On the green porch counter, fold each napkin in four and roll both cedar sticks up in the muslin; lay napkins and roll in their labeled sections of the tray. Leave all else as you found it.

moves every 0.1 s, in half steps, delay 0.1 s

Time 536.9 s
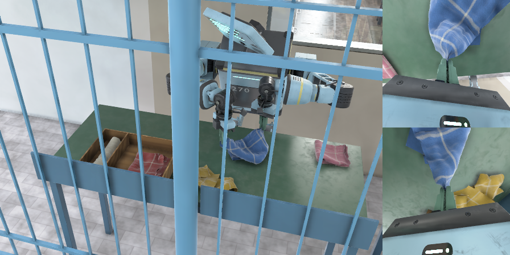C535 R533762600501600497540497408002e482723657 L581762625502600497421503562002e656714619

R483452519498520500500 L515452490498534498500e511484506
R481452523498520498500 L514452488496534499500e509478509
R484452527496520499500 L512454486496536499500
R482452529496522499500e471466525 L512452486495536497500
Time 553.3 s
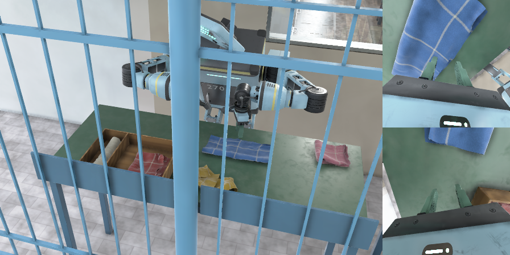C535 R496775638499600501513501401043e428722675 L555776634499600498487502599043e632723624

R510494472500466500500 L479494509498466502500
R512496472500464500500 L477496510498466500500
R514498472500464500500 L477498510498464500500
R516498471500464500500 L477498510498464502500e473488494
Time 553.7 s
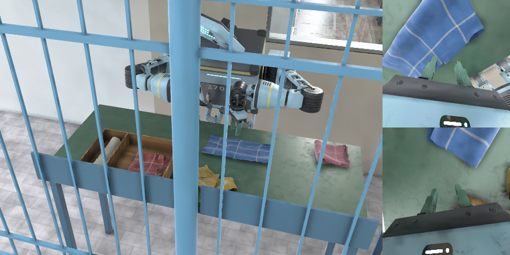C535 R499774632499600500538501408043e432722671 L550775636499600496462503593043e627722622

R516498471500464498500e518504485 L475498508498464502500e473488494
R516498473500462498500e520498485 L473498508498464502500e469492493
R518498475500464498500 L471498507498464502500e469494495
R523502476500466498503 L471502507498464502500e467494495
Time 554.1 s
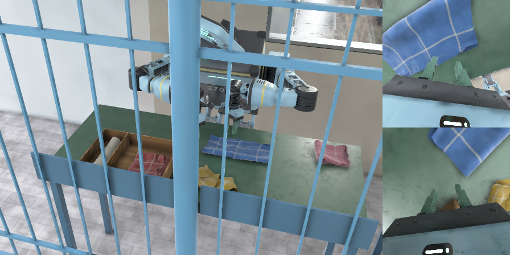C535 R502774626500600501562500422043e437723668 L544775637499600494438504579043e620720621

R525504476500466498500 L471504507498466502500e465492497
R523506478500466498500 L471504507498468502500
R523506480500468498500 L471504507498468502500
R523504480499470496500 L469502507498470502503
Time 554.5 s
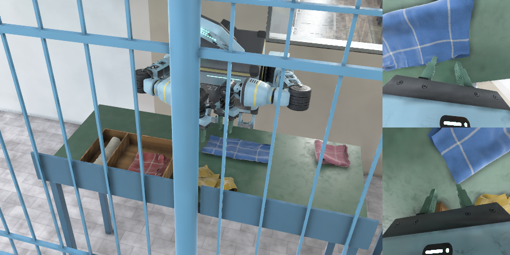C535 R508775621502600501580499440046e442724664 L538776639499600492420504560043e613719620

R525508482502472498500 L471504507498472502500
R524508484500474498500 L472506504498474500500
R524506484500476498500 L472506504498474500500
R522506484500476498500 L472504504498476502500
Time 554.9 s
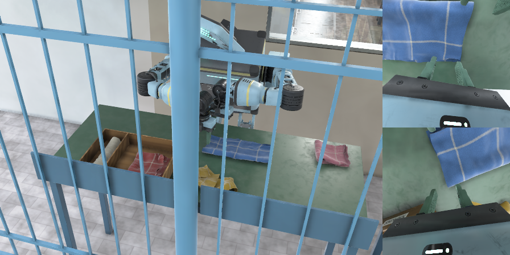C535 R513776617503600502591498458046e447726661 L532777640500600490409504542046e605718620

R522508486500478498500 L474504504498478502500
R522508488500480498500 L476504504498480502500
R513504494500486498500 L484504502498486500500
hold
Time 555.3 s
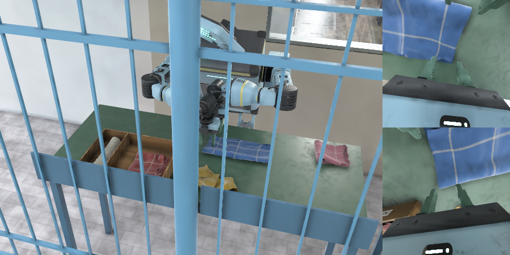C535 R518778614504600503596497473046e452727659 L526778640500599489404503527046e599719620

R500500500500500500500
hold
R500502500
R498508500 L500508500
